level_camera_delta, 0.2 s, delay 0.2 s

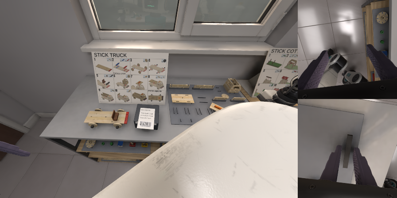R 540 472 261, 0 100 0, -4 0 -100, 26. L -404 353 29, 0 100 -1, 3 1 100, 86. Base. Head -33 49. Camera 501, 0 75 66, 100 0 0

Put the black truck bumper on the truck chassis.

R500501500500500500474 L500500500 B500500500
